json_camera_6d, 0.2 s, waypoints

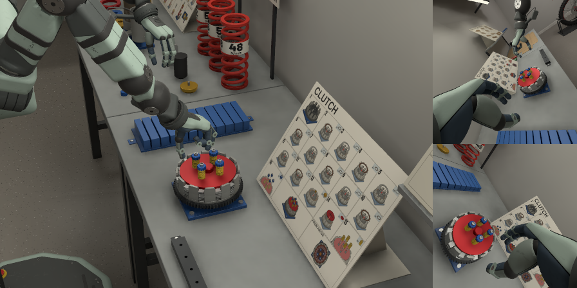R -50 12 1488, 2 82 57, 83 -34 44, 49, tips 12 8 104, 20 70 105, 5 70 105, -9 34 56. L -146 -214 1718, 5 94 34, -76 -19 63, 29, tips 13 -18 105, 20 -60 105, 5 -60 106, -8 -34 55. Base. Camera 1054, -1 -82 -57
{"right": {"position": [-0.050, 0.012, 1.488], "rotation": [-0.557, -0.467, 0.687, 0.830, -0.335, 0.445], "gripper": 0.049, "thumb": [0.012, 0.008, 0.104], "index": [0.020, 0.070, 0.105], "middle": [0.005, 0.070, 0.105], "ring": [-0.009, 0.034, 0.056]}, "left": {"position": [-0.146, -0.214, 1.718], "rotation": [-0.653, 0.284, -0.702, -0.756, -0.187, 0.628], "gripper": 0.029, "thumb": [0.013, -0.018, 0.105], "index": [0.020, -0.060, 0.105], "middle": [0.005, -0.060, 0.106], "ring": [-0.008, -0.034, 0.055]}, "base": [0.000, 0.000, 0.000]}

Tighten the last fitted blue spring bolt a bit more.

{"right": {"position": [-0.049, 0.014, 1.440], "rotation": [-0.753, -0.373, 0.542, 0.658, -0.440, 0.611], "gripper": 0.050, "thumb": [0.012, 0.009, 0.104], "index": [0.020, 0.070, 0.105], "middle": [0.005, 0.070, 0.105], "ring": [-0.009, 0.034, 0.056]}, "left": {"position": [-0.146, -0.214, 1.717], "rotation": [-0.648, 0.293, -0.703, -0.760, -0.186, 0.623], "gripper": 0.029, "thumb": [0.013, -0.018, 0.105], "index": [0.020, -0.060, 0.105], "middle": [0.005, -0.060, 0.106], "ring": [-0.008, -0.034, 0.055]}, "base": [0.000, 0.000, 0.000]}
